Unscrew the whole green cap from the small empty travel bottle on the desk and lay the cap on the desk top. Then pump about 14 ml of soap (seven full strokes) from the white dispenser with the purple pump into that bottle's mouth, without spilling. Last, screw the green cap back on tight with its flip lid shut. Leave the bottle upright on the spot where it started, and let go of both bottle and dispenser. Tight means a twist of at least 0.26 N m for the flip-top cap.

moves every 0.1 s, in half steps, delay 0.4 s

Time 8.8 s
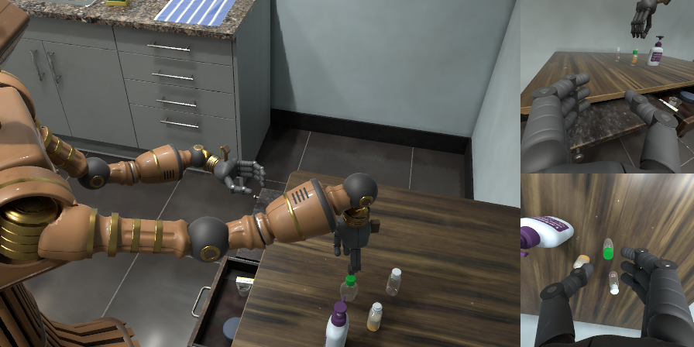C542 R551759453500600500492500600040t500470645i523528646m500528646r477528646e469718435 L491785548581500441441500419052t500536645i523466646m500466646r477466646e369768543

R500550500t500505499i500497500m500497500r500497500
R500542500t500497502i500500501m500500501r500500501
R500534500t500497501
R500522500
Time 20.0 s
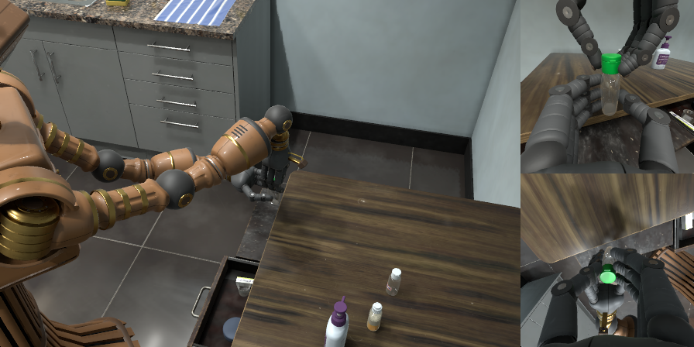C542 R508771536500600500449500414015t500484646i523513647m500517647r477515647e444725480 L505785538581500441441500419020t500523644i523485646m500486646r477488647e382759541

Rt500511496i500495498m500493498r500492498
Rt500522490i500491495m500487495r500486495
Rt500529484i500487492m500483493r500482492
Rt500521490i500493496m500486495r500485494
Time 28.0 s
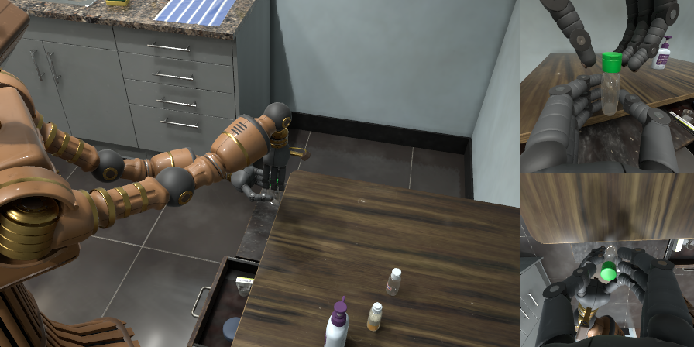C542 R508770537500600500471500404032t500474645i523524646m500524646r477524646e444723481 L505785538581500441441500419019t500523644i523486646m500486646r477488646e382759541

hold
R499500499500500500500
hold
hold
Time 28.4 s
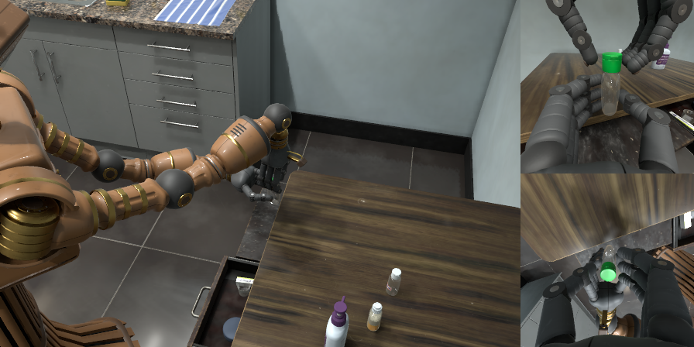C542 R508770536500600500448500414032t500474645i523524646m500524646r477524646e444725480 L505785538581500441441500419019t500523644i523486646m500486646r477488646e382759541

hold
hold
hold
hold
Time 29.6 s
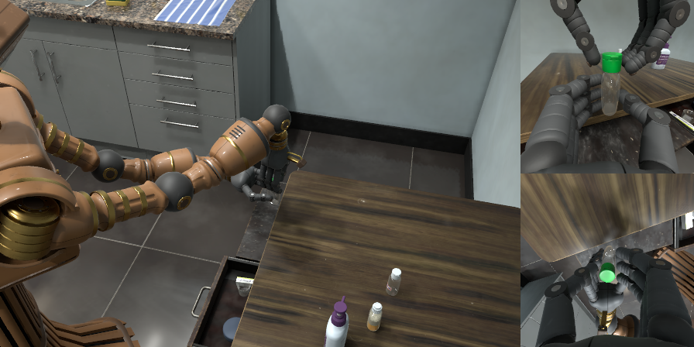C542 R508770536501600501448502414026t500477645i523521646m500521646r477520647e443727480 L505785538581500441441500419019t500523644i523486646m500486646r477488646e382759541

Rt500504500i500496500m500496500r500495500
R500500500t500499500i500496500m500501500r500495500
R500500503i500496500m500501500r500500499
Ri500496500r500500499
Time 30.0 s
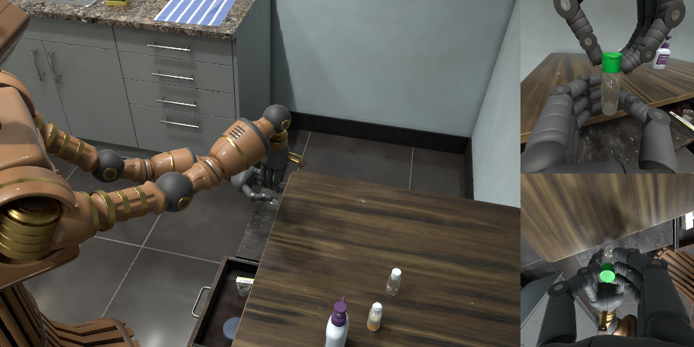C542 R508770536501600501448502414018t500481645i523516646m500517646r477515647e443727480 L505785538581500441441500419019t500523644i523486646m500486646r477488646e382759541

Ri500496500
R500498500i500496500
Ri500495500
Ri500495500r500499500
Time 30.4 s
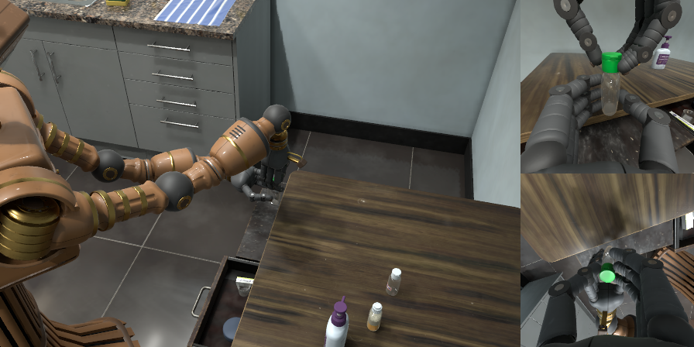C542 R508771536501600501448502414018t500481645i523512646m500517647r477513647e443726480 L505785538581500441441500419019t500523644i523486646m500486646r477488646e382759541

Rt500507498i500498499m500496499r500496499
Rt500515494i500495497m500492497r500492497
Rt500517493i500495497m500490497r500491497
R500498500500498500500t500511495i500497498m500492497r500492497
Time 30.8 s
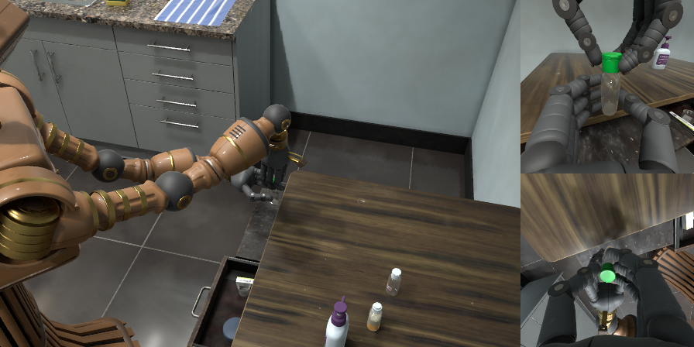C542 R508770536501600501449502414019t500481645i523507647m500517647r477514647e443726480 L505785538581500441441500419019t500523644i523486646m500486646r477488646e382759541

R500498503500484500500t500511496m500491497r500491497
R501498504500466500500
R500498506499446499500
R500498508500428497500
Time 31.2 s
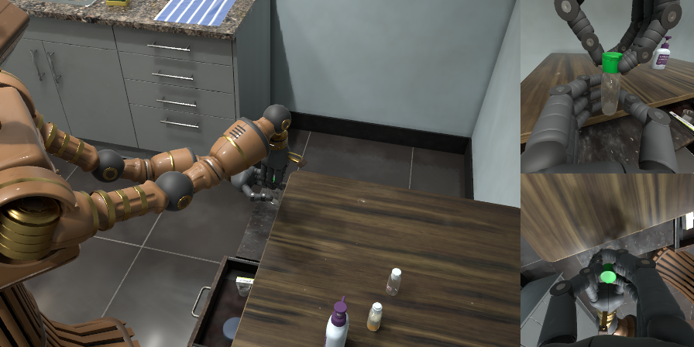C542 R508771536501600501449502414013t500485643i523501644m500516646r477513646e443726480 L505785538581500441441500419019t500523644i523486646m500486646r477488647e382759541

R499498510501414499500t500511495i500499500m500490497r500490496
R496498510500406500500t500514493i500498499m500489496r500488495
R496498510499402499500t500516493i500497499m500487496r500487495
R493498510500400497500
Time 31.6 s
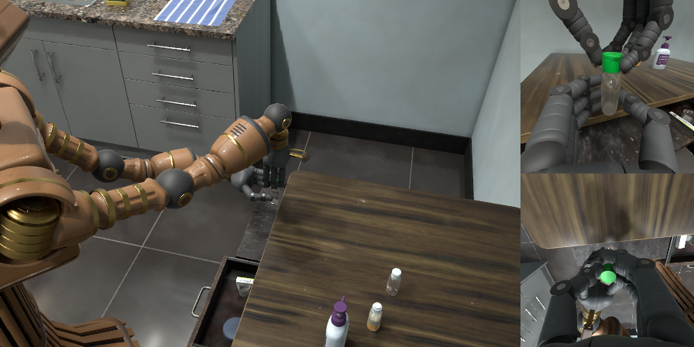C542 R508770537501600501479501402013t500485644i523501643m500516646r477513646e444724480 L505785538581500441441500419019t500523644i523486646m500486646r477488647e382759541

R492498509501400499500
R490498507500402500500m500487495
R489498506499402499500
R487498502500400500500
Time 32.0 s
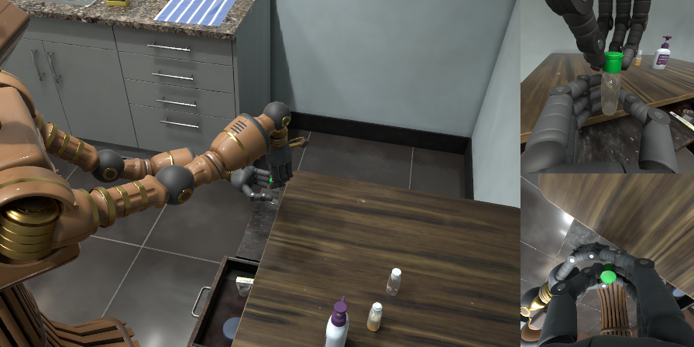C542 R508770539501600501549500413012t500486643i523499643m500516647r477513646e444722481 L505785539581500441441500419019t500523644i523486646m500486646r477488647e382759541

R486498500500400500500
R487498499500402500500
R489498497500402500500
R489498494500400500500
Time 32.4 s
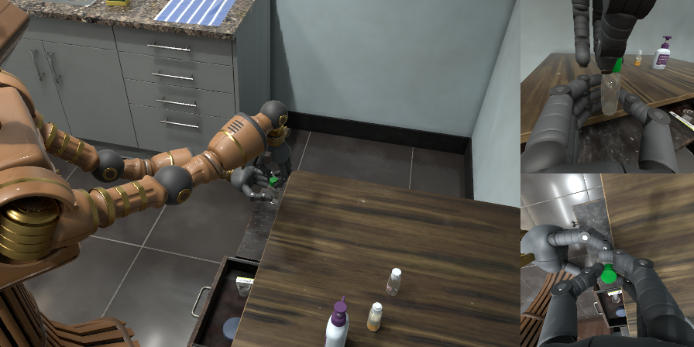C542 R506770540501600501592499462012t500486644i523498642m500516647r477513646e443723482 L505785539581500441441500419019t500523644i523486646m500486646r477488646e382759541

R490498493499400499500
R491498492499402499500
R494498489499402499500
R497498489497400500500
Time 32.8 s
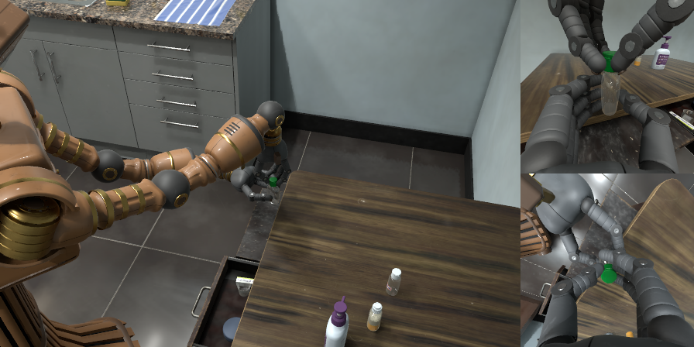C542 R504770540501600501589499545011t500487643i523498642m500516647r477513647e441727482 L505785539581500441441500419019t500523644i523486646m500486646r477488647e382759541

R498498490497400500500
R500498489500402500500
R503498489500402500500
R504498490499400499500
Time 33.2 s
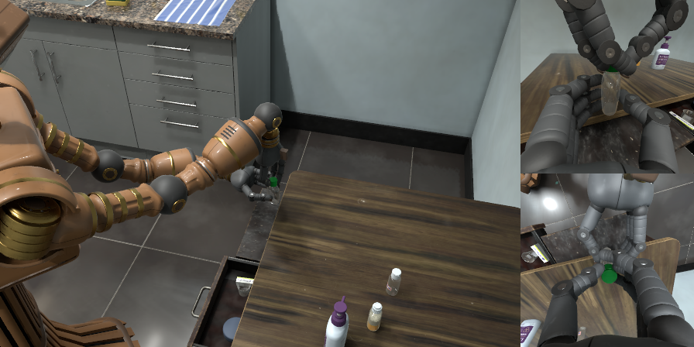C542 R502770538502600501533498594011t500487643i523498642m500515647r477513647e439731482 L505785538581500441441500419019t500524644i523486646m500487646r477488646e382759541

R506498491499400499500
R507498493499402499500t500513494r500486494
R507498496499402499500
R508496497499400499500
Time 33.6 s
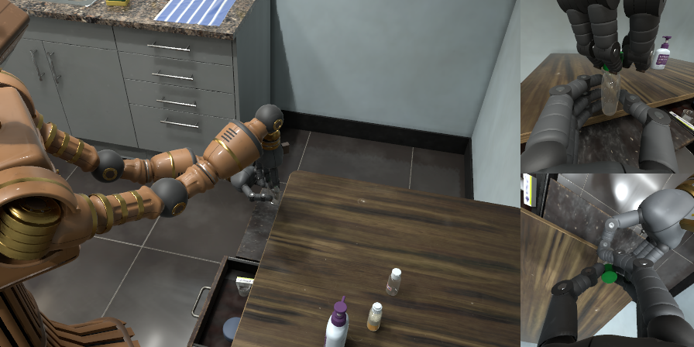C542 R503770535501600501458499591010t500487643i523498642m500515647r477513647e439732480 L505785538581500441441500419019t500524644i523486646m500487646r477488646e382759541

R510494498499400499500
R508494500499412499500
R507496501499428499500
R504498501501448499500
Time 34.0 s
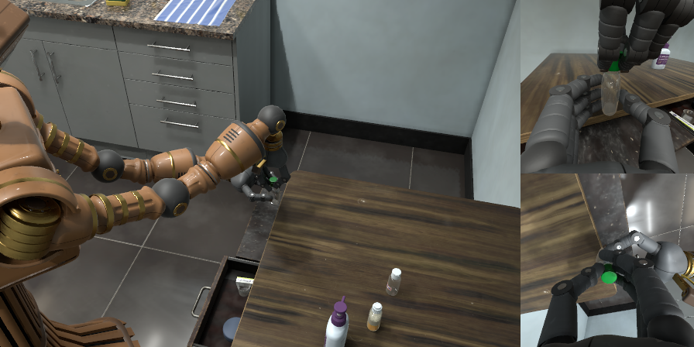C542 R505770534501600501407500537010t500487643i523498642m500515646r477513647e440732480 L505785538581500441441500419019t500524644i523486646m500487646r477488646e382759541

R503498500501466499500
R503496500500482500500t500509496i500502501m500490496r500488495
R500490500t500507497i500503501m500491496r500489495
R500486500
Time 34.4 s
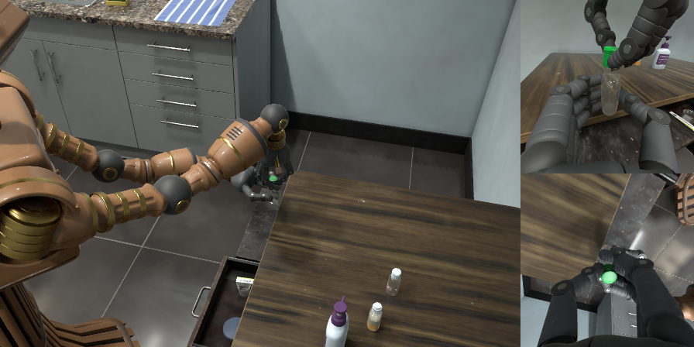C542 R506769534501600501403501476010t500487643i523498642m500515646r477513647e442729480 L505785538581500441441500419019t500524644i523486646m500486646r477488646e382759541

R499486501m500491497
R499484499
R499486499
R500490500
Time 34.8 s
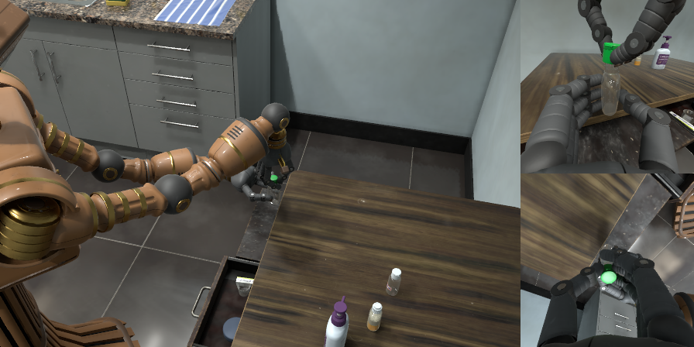C542 R507768534501600501407501464011t500486644i523500643m500515646r477513646e442728480 L505785538581500441441500419019t500524644i523486646m500486646r477488646e382759541

hold
hold
R507498484500508500500
R518498464503518500500
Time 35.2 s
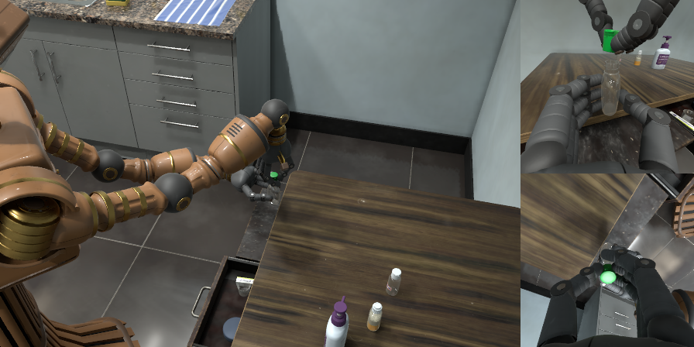C542 R507765535501600501407501465012t500485644i523501643m500514646r477512646e443727480 L505785538581500441441500419019t500524644i523486646m500486646r477488646e382759541

R526508445504528501500
R530518429504538501500
R530538421506546503500
R526556422504550504500
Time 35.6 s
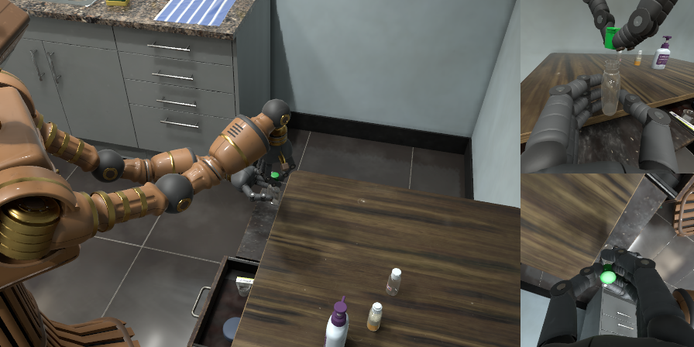C542 R508765532501600501405502469012t500485644i523501643m500514646r477512646e443728479 L505785539581500441441500419019t500524644i523486646m500486646r477488646e382759541

R522568423501550507500
R519572426500548508500
R516568435500542508500
R514558449499532507500
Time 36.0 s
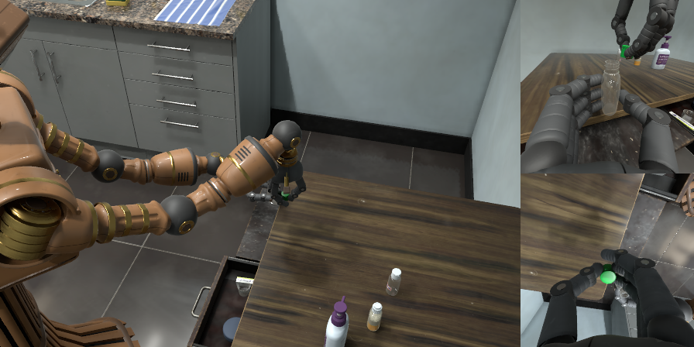C542 R515771516501600505400501500012t500485644i523501643m500514646r477512646e446736470 L505785538581500441441500419019t500524644i523486646m500486646r477488646e382759541

R507546467499520504500
R501536484499510501500
R500524494
R501514499
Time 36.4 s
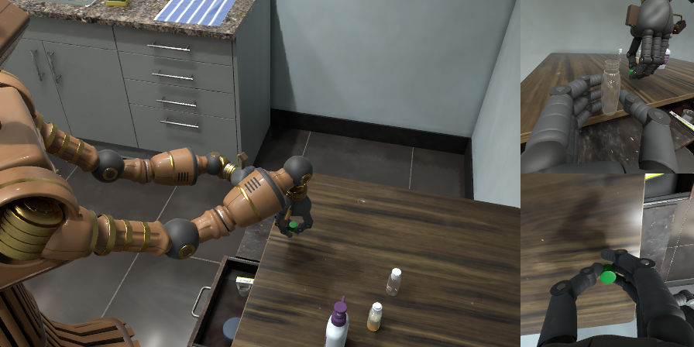C542 R519787501496600506406494533012t500485644i523501643m500514646r477512646e447745458 L505785538581500441441500419019t500524644i523486646m500486646r477488646e382759541

R500506500500500500500
hold
hold
hold
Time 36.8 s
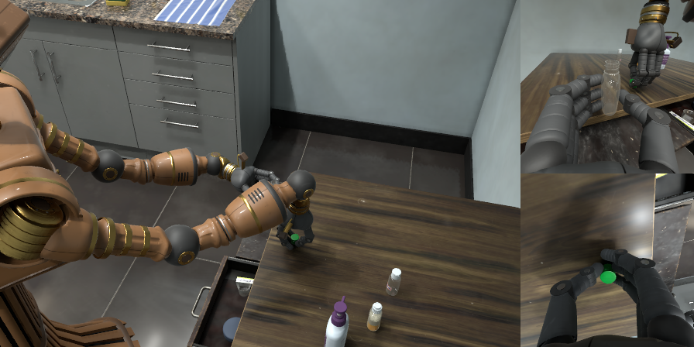C542 R520794498495600505409493540012t500485644i523501643m500514646r477512646e448747454 L505785538581500441441500419019t500524644i523486646m500486646r477488646e382759541

hold
Rt500505498m500496498r500495498
R500496500t500499500m500499500r500499500
R499498499t500499500i500502500m500501500r500501500
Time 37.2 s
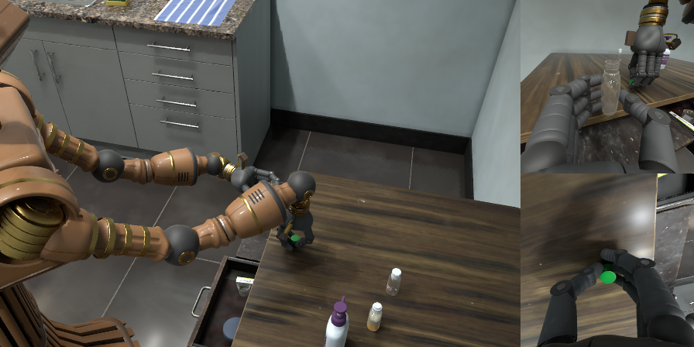C542 R520794498495600505409493540012t500485644i523501643m500514646r477512646e448747454 L505785538581500441441500419019t500524644i523486646m500486646r477488646e382759541

R499500499t500498500i500503500m500503500r500503500
Rt500497500i500505501m500504500r500504500
R500498500t500492500i500514502m500508500r500508500
R500490500t500483500i500523502m500516500r500517500
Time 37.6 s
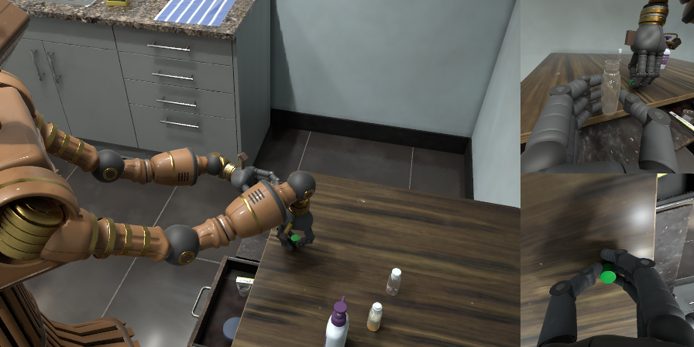C542 R520794498495600505409493540014t500484644i523501643m500515646r477513646e448747454 L505785538581500441441500419019t500524644i523486646m500486646r477488646e382759541

R501480499500502500500t500476500i500528502m500522500r500523500
R504468493500510500500i500524502r500519500
R506462486501518499500t500488500i500518501r500512500 Li500516494m500519492
R511462474501532499500
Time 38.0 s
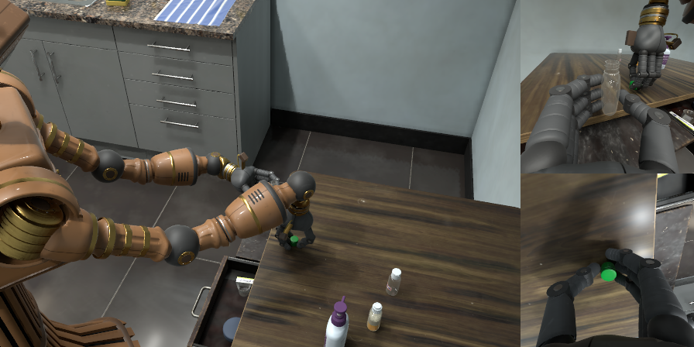C542 R520794498495600505409493540026t500478644i523510645m500521646r477520646e447747454 L505785538581500441441500419019t500524644i523486646m500486646r477488646e382759541

R515464464501546499500m500502500
R518466459503554497500i500503500
R518470456503560497500
R515472453503562497500
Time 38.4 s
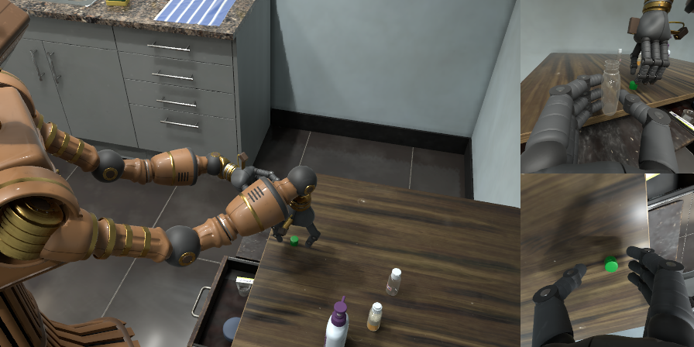C542 R521787496497600506413494550065t500458645i523538647m500541646r477541647e448746453 L505785538581500441441500419019t500523644i523486646m500486646r477488646e382759541

R514472452503562497500
R514472452506564497500
R511472455506564497500
R509472453507562499500
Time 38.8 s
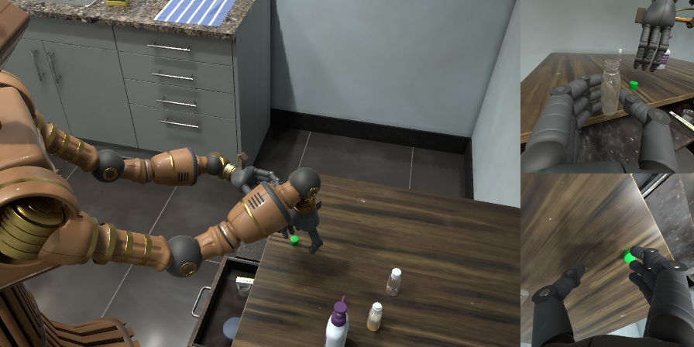C542 R525780487502600509442494581067t500457645i523542647m500542647r477542647e450748447 L505785538581500441441500419019t500523644i523486647m500486646r477488646e382759541

R511474455507562499500 L503500500
R514476455508562497500
R514476455508562497500 L500500500
R509472456510562498500
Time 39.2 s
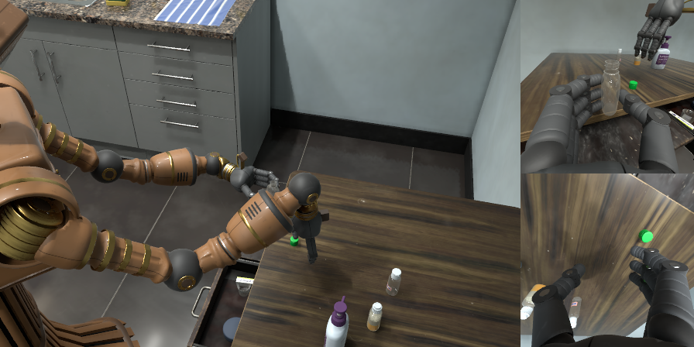C542 R528774476509599510487491599067t500457645i523542647m500542647r477542647e451750438 L504785538581500441441500419019t500523644i523486647m500486646r477488646e381759541

R509472456510562498500
R511472457511562500500
R512472456513562498500
R512470456513562498500
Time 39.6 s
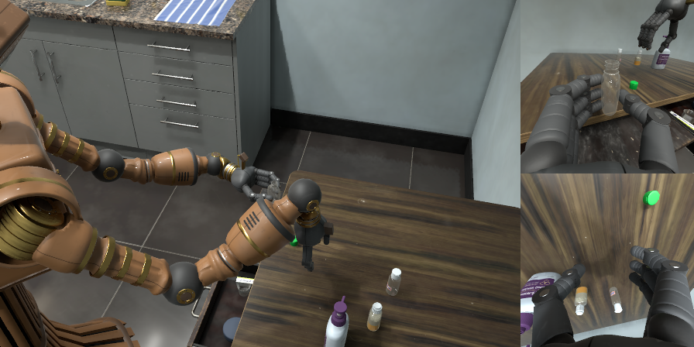C542 R531768466516598511534485593067t500457645i523542647m500542647r477542647e452750429 L505785538581500441441500419019t500523644i523486647m500486646r477488646e382759542

R512468456513562498500
R514468455514562500500
R514468455514562500500
R514470455514562500500
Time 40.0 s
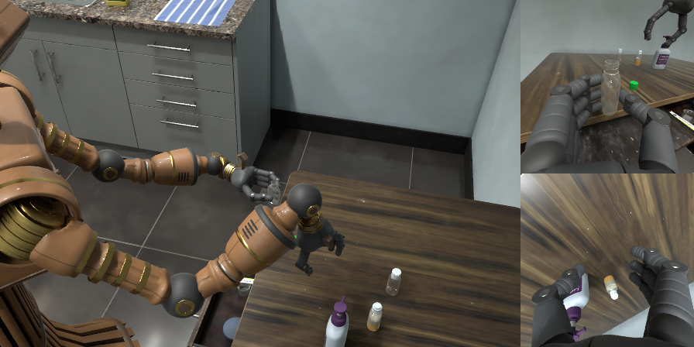C542 R534762456522597510573477564067t500457645i523542647m500542647r477542647e453749421 L505785538581500441441500419019t500523644i523486647m500486646r477488646e382759541

R511472455517560500500 L500498500
R511474455517560500500
R511476455516562501500
R509480456516562501500
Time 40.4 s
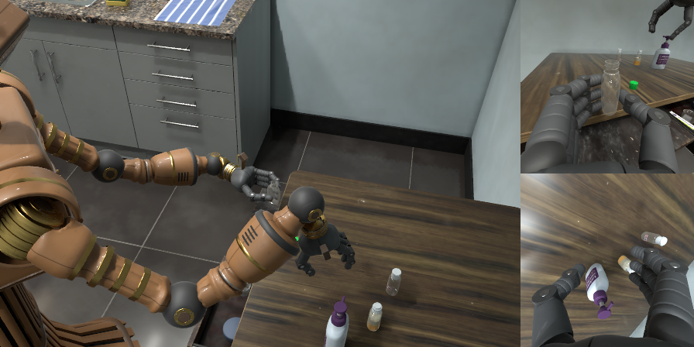C542 R537755446527596509594472521067t500457645i523542647m500542647r477542647e455746412 L505785538581500441441500419019t500523644i523486647m500486646r477488646e382759541

R505484458518562501500
R504490459518560501500
R504492459517560503500
R502496460517560503500
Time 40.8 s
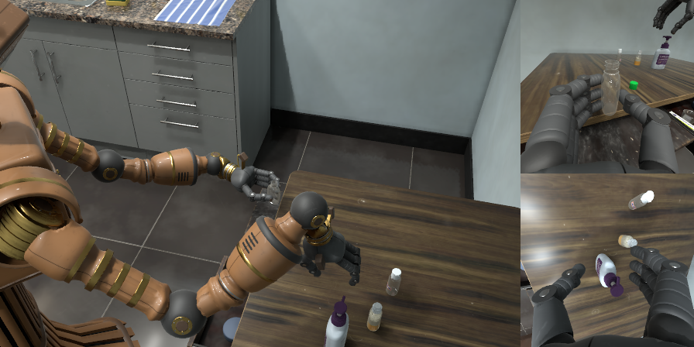C542 R540749436530595507592473472067t500457645i523542647m500542647r477542647e456742404 L505785538581500441441500419019t500523644i523486647m500486646r477488646e382759541

R500500463517560503500
R498500467517554503500
R500500472516548501500
R500502477511536500500
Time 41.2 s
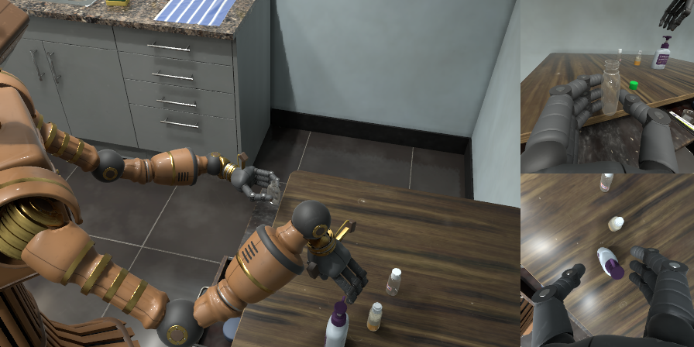C542 R541747427532595505569481430067t500457645i523542647m500542647r477542647e456739397 L505785538581500441441500419019t500523644i523486647m500486646r477488646e382759542

R500502486507524501500
R499500493503512500500 Lm500519491r500515494
R499498499500504500500
hold
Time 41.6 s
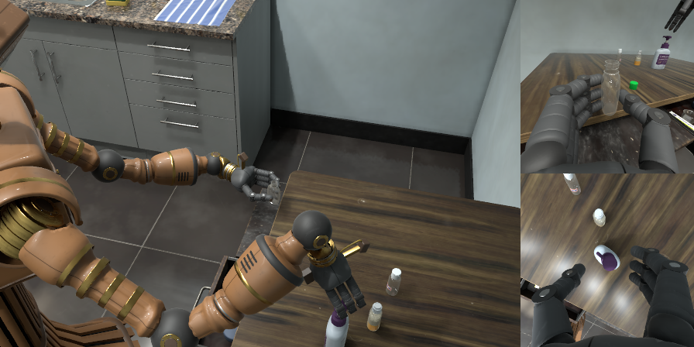C542 R541748420532595504536492407067t500457645i523542647m500542647r477542647e455738390 L505785538581500441441500419019t500523644i523486647m500486646r477488646e382759541

hold
R499498499
R501500501 L499500501
R501504504
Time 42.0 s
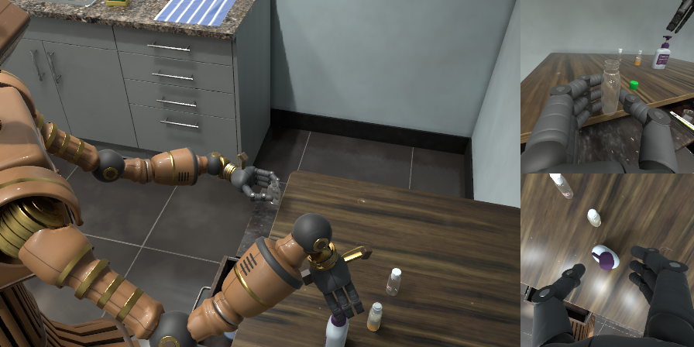C542 R541748418532595503528494404067t500457645i523542647m500542647r477542647e454737388 L505785538581500441441500419019t500523644i523486646m500486646r477488647e382759541

R500510503500502500500
R500520500500504500500
R500532500500504500500
R500542500500504500500t500509500i500492500m500492500r500492500 L500498500
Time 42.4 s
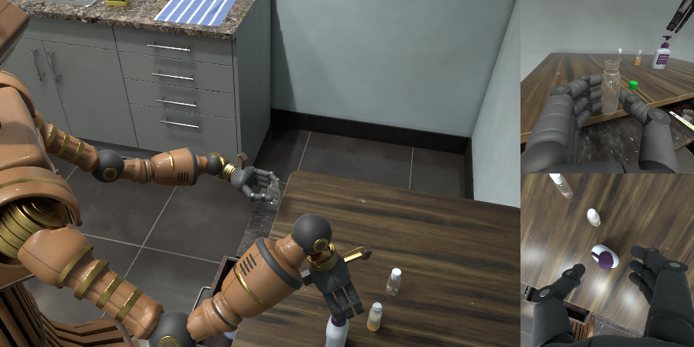C542 R541748418532595503528494404067t500457645i523542647m500542647r477542647e454737388 L505785538581500441441500419019t500523644i523486646m500486646r477488647e382759541

R500550497500504500500t500504500i500499500m500498500r500498500 L501498499
R500548497t500514498i500493499m500493499r500493499
R499542499t500505500i500495500m500495500r500495500 L499500499
R497530500t500504500i500495500r500495500
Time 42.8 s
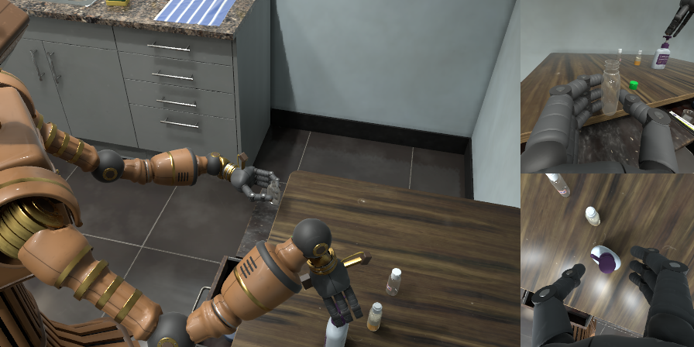C542 R541754419532595503526494404067t500457645i523542647m500541647r477542647e453739389 L505785538581500441441500419019t500523644i523486646m500486646r477488647e382759541

R497520500t500500501i500499500m500500501r500499500
R499510499t500509499i500495500m500496500r500496500
R500504500t500502500i500497500m500497500r500497500
Rt500509500i500489500m500488500r500489500 L500498500
